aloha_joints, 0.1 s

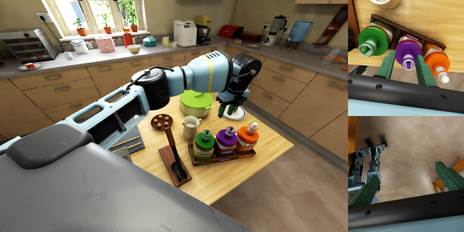R joints 17 103 9 116 -67 107 -151, 285 -461 351, -23 0 -97, 0 -100 0, 110. L joints 104 0 -83 54 -94 96 -82, 564 -3 265, 0 0 -100, 71 -71 0, 40. Torso joints 494. Base. Head 26 44. Camera 118 35 622, 65 32 -70, 44 -90 0
[1.807, 0.008, -1.441, 0.937, -1.638, 1.678, -1.433, 0.36, 0.294, 1.799, 0.150, 2.027, -1.162, 1.862, -2.643, 1.00, 0.494, 0.000, 0.000, 0.000, 0.456, 0.769]

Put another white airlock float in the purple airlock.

[1.800, 0.164, -1.428, 1.190, -1.620, 1.702, -1.309, 0.36, 0.294, 1.800, 0.150, 2.028, -1.162, 1.862, -2.642, 1.00, 0.494, 0.000, 0.000, 0.000, 0.457, 0.769]
